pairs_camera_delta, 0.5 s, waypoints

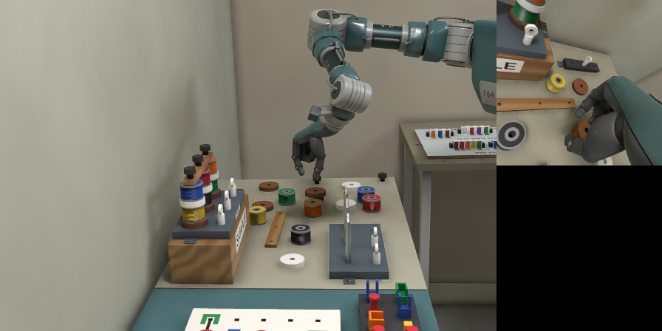R 143 15 1506, 3 95 30, -71 -19 68, 14, tips 15 26 124, 16 68 125, 7 43 74, -10 40 66, -21 39 60. Base. Camera 620, -6 -95 -30

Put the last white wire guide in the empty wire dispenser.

position x=-129 y=+0 z=+150 rotation rx=+0.9 ry=+28.0 rz=+7.8 grip=+1 thumb thumb_x=+0 thumb_y=+0 thumb_z=-1 index index_x=+0 index_y=+0 index_z=+0 middle middle_x=+0 middle_y=+0 middle_z=+0 ring ring_x=+0 ring_y=+0 ring_z=-1 little little_x=+0 little_y=+0 little_z=+0 | base forward=+0 left=+0 turn_left=+0.0
